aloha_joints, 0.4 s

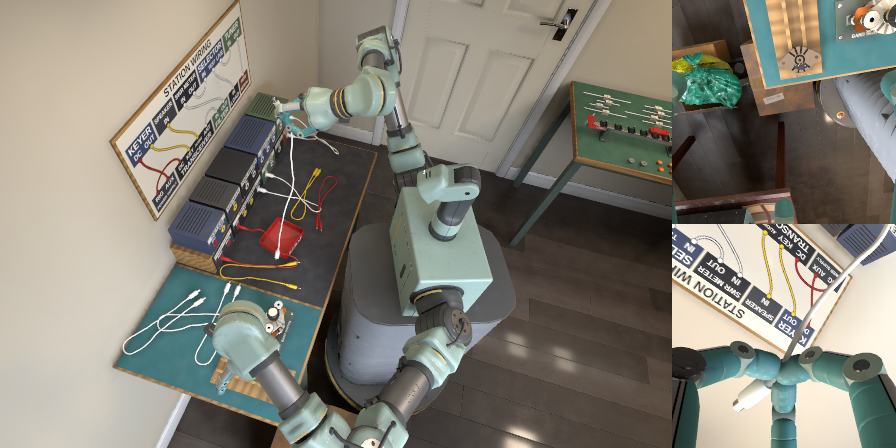R joints 157 37 -93 117 144 -134 42, 402 -215 554, 81 -29 -51, 28 95 -11, 0, tips 0 -11 132, 1 1 132, -8 5 131. L joints 120 49 -93 97 -118 136 -89, 457 282 310, 0 0 -100, 0 -100 0, 142, tips 0 82 147, 71 -41 147, -71 -41 147. Torso joints 261. Base. Camera 347 508 1190, -7 -56 -83, -100 5 5
[2.102, 0.847, -1.622, 1.695, -2.059, 2.372, -1.560, 1.00, 0.000, 0.082, 0.147, 0.071, -0.041, 0.147, -0.071, -0.041, 0.147, 2.736, 0.652, -1.621, 2.036, 2.513, -2.341, 0.726, 0.00, 0.000, -0.011, 0.132, 0.001, 0.001, 0.132, -0.008, 0.005, 0.131, 0.261, 0.000, 0.000, 0.000]

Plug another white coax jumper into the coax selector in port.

[2.102, 0.845, -1.623, 1.693, -2.059, 2.372, -1.561, 1.00, 0.000, 0.082, 0.147, 0.071, -0.041, 0.147, -0.071, -0.041, 0.147, 2.756, 0.683, -1.641, 2.248, 2.585, -2.261, 0.876, 0.04, 0.000, 0.004, 0.121, -0.019, -0.010, 0.112, 0.010, -0.005, 0.115, 0.261, 0.000, 0.000, 0.000]
